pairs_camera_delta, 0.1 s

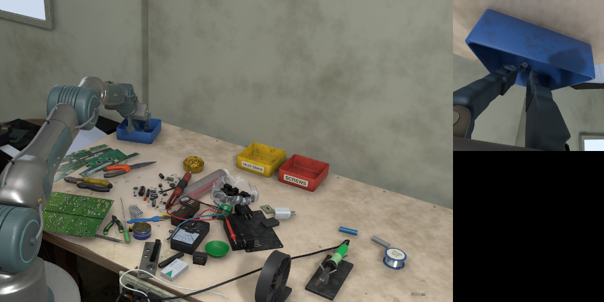R -314 -99 1945, 9 31 95, -98 -14 13, 21. Camera 1590, 6 -89 -45

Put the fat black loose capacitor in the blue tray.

position x=+4 y=-24 z=-35 rotation rx=-1.4 ry=+3.0 rz=+1.7 grip=+3
